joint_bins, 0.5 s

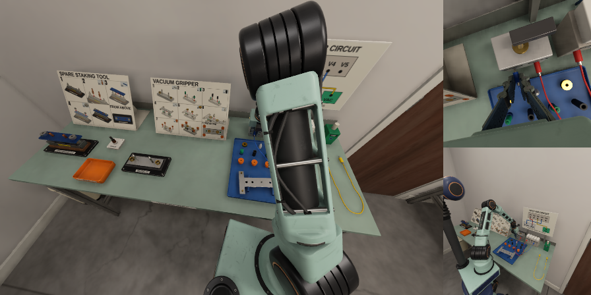R joints -44 37 -34 109 43 25 -26, 567 152 66, 33 6 -94, 14 -99 -1, 13. Torso joints 381. Base. Camera -10 157 649, 58 18 -79, 30 -95 0

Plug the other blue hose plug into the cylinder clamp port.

128 127 128 128 128 128 128 0 128 128 128 128
